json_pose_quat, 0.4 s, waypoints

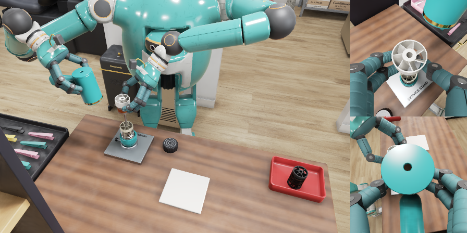R 417 -245 279, 31 70 -65, 91 -40 1, 49, tips 0 -34 145, 12 34 146, -12 31 146. L 426 -130 204, 39 -63 -67, -87 -49 -4, 32, tips 0 25 145, 12 -26 146, -12 -21 146. Base. Camera 1079 7 763, -73 2 -69, 2 100 1
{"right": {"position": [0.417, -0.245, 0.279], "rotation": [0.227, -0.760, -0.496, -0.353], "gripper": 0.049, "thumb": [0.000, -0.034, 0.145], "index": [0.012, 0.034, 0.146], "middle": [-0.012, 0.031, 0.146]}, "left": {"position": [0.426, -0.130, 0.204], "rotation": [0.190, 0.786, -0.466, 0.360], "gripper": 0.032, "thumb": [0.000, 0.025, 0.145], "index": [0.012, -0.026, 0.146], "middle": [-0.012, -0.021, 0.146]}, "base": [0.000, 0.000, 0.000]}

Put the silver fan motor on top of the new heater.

{"right": {"rotation": [0.229, -0.760, -0.495, -0.354], "gripper": 0.034, "thumb": [0.000, -0.009, 0.137], "index": [0.012, 0.012, 0.141], "middle": [-0.012, 0.013, 0.141]}, "left": {"position": [0.427, -0.130, 0.188], "rotation": [0.192, 0.787, -0.465, 0.356], "gripper": 0.017, "thumb": [0.000, 0.013, 0.141], "index": [0.012, -0.016, 0.144], "middle": [-0.012, -0.011, 0.143]}}
